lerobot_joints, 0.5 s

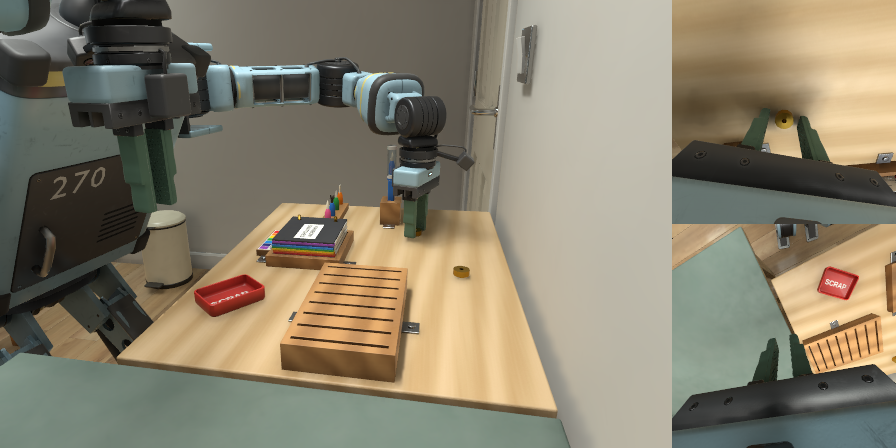R joints 147 48 -95 120 -67 94 -109, 414 -197 199, 0 1 -100, -2 100 1, 17. L joints 123 50 -100 94 91 -81 -145, 550 301 17, 0 -1 -100, -14 -99 1, 40. Torso joints 357. Base. Camera 755 -526 320, -39 86 -33, 91 40 -2
{"right_j1.pos": 146.9, "right_j2.pos": 48.4, "right_j3.pos": -94.9, "right_j4.pos": 120.0, "right_j5.pos": -67.1, "right_j6.pos": 93.5, "right_j7.pos": -109.3, "right_grip.pos": 16, "left_j1.pos": 122.7, "left_j2.pos": 50.4, "left_j3.pos": -100.3, "left_j4.pos": 94.0, "left_j5.pos": 90.9, "left_j6.pos": -80.9, "left_j7.pos": -144.8, "left_grip.pos": 36, "t1.pos": 356.7, "forward.pos": 0.0, "left.pos": 0.0, "turn_left.pos": 0.0}

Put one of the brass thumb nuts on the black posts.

{"right_j1.pos": 146.9, "right_j2.pos": 48.4, "right_j3.pos": -94.9, "right_j4.pos": 120.0, "right_j5.pos": -67.1, "right_j6.pos": 93.6, "right_j7.pos": -109.3, "right_grip.pos": 16, "left_j1.pos": 122.7, "left_j2.pos": 50.4, "left_j3.pos": -100.3, "left_j4.pos": 94.0, "left_j5.pos": 91.0, "left_j6.pos": -80.9, "left_j7.pos": -144.8, "left_grip.pos": 10, "t1.pos": 356.7, "forward.pos": 0.0, "left.pos": 0.0, "turn_left.pos": 0.0}
